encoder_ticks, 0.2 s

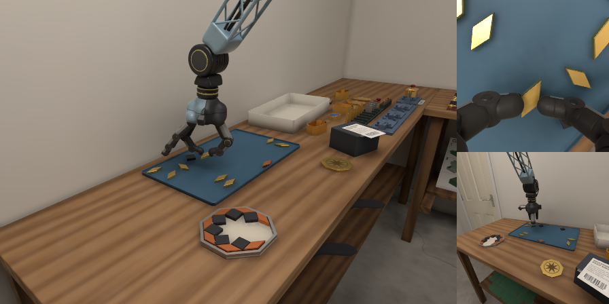R joints 3 57 -7 84 12 36 -25, 845 -97 53, 8 1 -100, 99 14 8, 13, tips 0 -22 158, 30 114 165, 0 15 160, -30 113 166. Torso joints 576. Camera 515 715 445, 28 -87 -41, -96 -30 -2
2078,2695,1963,2998,2190,2456,1769,13,0,-22,158,30,114,165,0,15,160,-30,113,166,576

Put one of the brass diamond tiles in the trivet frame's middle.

2020,2660,1944,3069,2209,2422,1850,0,0,-20,157,30,113,166,0,12,159,-30,113,166,576
